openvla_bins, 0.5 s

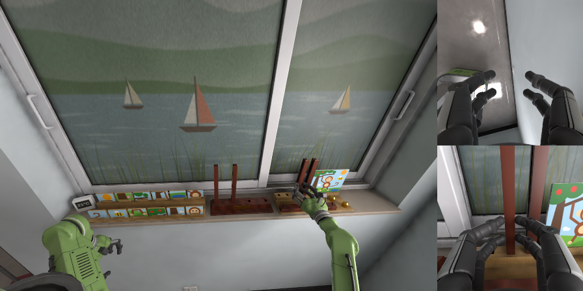R 391 203 703, -4 -45 89, 100 -2 4, 15, tips 18 -16 146, 18 16 147, -18 16 147, -18 -15 147. L -425 449 564, 2 80 60, 8 -60 80, 50, tips 18 33 146, 18 -33 147, -18 -33 147, -18 33 147. Base. Camera 1495, 0 -89 -45

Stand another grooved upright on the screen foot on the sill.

128 119 124 128 128 128 1 128 144 120 128 108 116 128 108 116 128 149 117 128 128 128 128 128 128 101 128 128 128 128 128 128 128 128 128 128 128 128 128 128 128
